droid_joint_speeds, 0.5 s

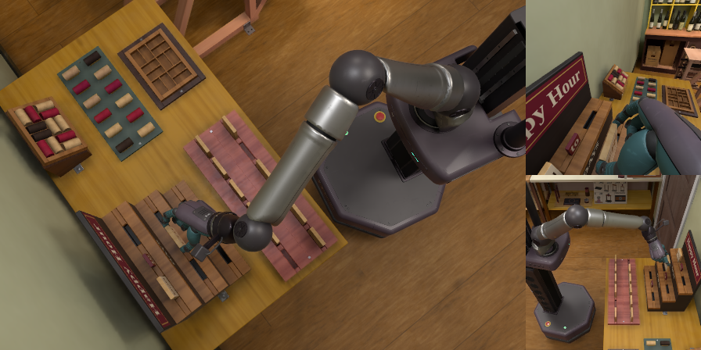R joints 12 49 40 73 93 -60 -35, 763 21 290, 59 13 -80, 21 -98 0, 35, tips 15 12 124, 15 80 125, 6 45 63, -10 42 56, -22 42 51. Torso joints 754. Base. Camera 626 193 1465, -8 -18 -98, -90 43 0

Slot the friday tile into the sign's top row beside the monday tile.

[-0.07, 0.40, 0.01, -0.79, 0.07, 0.05, -0.53, 0.79, 0.000, 0.000, 0.000, 0.000, 0.000, 0.000, 0.000, 0.000, 0.000, 0.000, 0.000, 0.000, 0.000, 0.000, 0.000, 0.000, 0.000, 0.000, 0.000]
